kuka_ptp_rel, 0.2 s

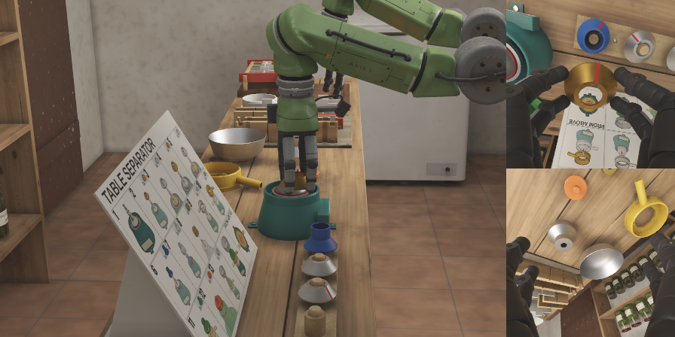R joints 10 -27 94 51 139 119 90, 542 -278 204, 34 -6 -94, 73 65 22, 126, tips 18 -71 146, 18 71 147, -18 71 147, -18 -71 147. L joints -1 -4 78 35 126 139 47, 545 194 150, 0 0 -100, -17 98 0, 46, tips 18 31 146, 18 -31 146, -18 -31 147, -18 31 146. Torso joints 732. Base. Camera 476 1462 594, 11 -94 -32, -99 -10 -3

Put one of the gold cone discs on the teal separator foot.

R: GRIP(125.9)
L: PTP_REL {A1 -5.48, A2 3.67, A3 -1.52, A4 -0.92, A5 -2.41, A6 2.60, A7 5.14}
L: GRIP(31.3)
